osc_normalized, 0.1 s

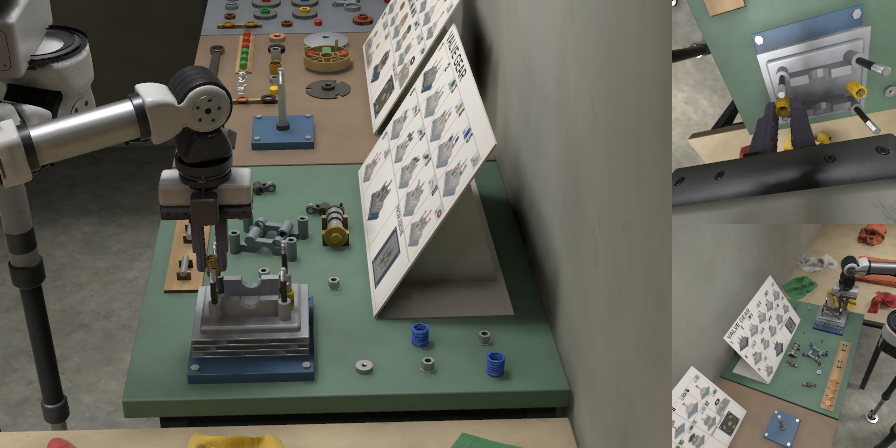R 481 -240 127, 0 0 -100, 100 1 0, 15. Base. Camera 626 -1435 890, 1 86 -51, 100 -2 -1

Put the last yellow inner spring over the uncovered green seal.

[0.000, 0.000, -0.011, 0.000, 0.000, 0.000, 1.00, 0.000, 0.000, 0.000]
